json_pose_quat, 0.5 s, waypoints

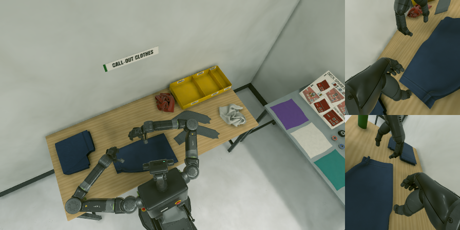R 476 3 178, 0 -2 -100, 47 88 -2, 58, tips 15 11 124, 21 84 125, 4 86 125, -13 87 122, -27 89 109. L 424 196 157, -6 2 -100, -87 49 6, 59, tips 15 -11 125, 21 -84 125, 4 -86 125, -12 -87 122, -28 -89 109. Base. Camera -162 100 1736, 40 -25 -88, -46 -89 4
{"right": {"position": [0.476, 0.003, 0.178], "rotation": [0.000, -0.244, -0.970, 0.008], "gripper": 0.058, "thumb": [0.015, 0.011, 0.124], "index": [0.021, 0.084, 0.125], "middle": [0.004, 0.086, 0.125], "ring": [-0.013, 0.087, 0.122], "little": [-0.027, 0.089, 0.109]}, "left": {"position": [0.424, 0.196, 0.157], "rotation": [0.021, 0.503, -0.864, -0.023], "gripper": 0.059, "thumb": [0.015, -0.011, 0.125], "index": [0.021, -0.084, 0.125], "middle": [0.004, -0.086, 0.125], "ring": [-0.012, -0.087, 0.122], "little": [-0.028, -0.089, 0.109]}, "base": [0.000, 0.000, 0.000]}

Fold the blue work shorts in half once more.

{"right": {"position": [0.483, 0.055, 0.164], "rotation": [0.001, -0.175, -0.984, 0.015], "gripper": 0.055, "thumb": [0.015, 0.012, 0.125], "index": [0.021, 0.082, 0.125], "middle": [0.004, 0.083, 0.125], "ring": [-0.013, 0.084, 0.122], "little": [-0.027, 0.085, 0.109]}, "left": {"position": [0.406, 0.213, 0.144], "rotation": [0.015, 0.360, -0.933, -0.004], "gripper": 0.053, "thumb": [0.015, -0.016, 0.125], "index": [0.021, -0.081, 0.125], "middle": [0.004, -0.083, 0.125], "ring": [-0.012, -0.083, 0.122], "little": [-0.027, -0.085, 0.109]}}
